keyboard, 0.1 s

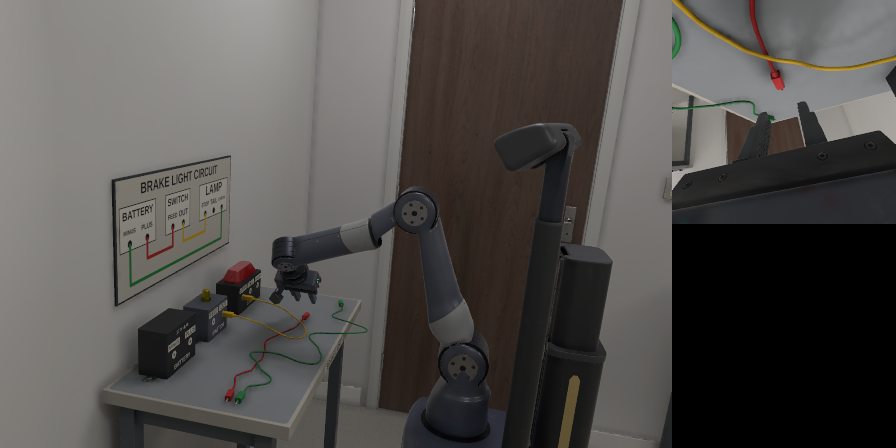R -48 546 1457, 22 73 65, -95 2 30, 36. Base. Camera 1461, 1 22 97, 100 -7 0

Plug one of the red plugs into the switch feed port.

> f6
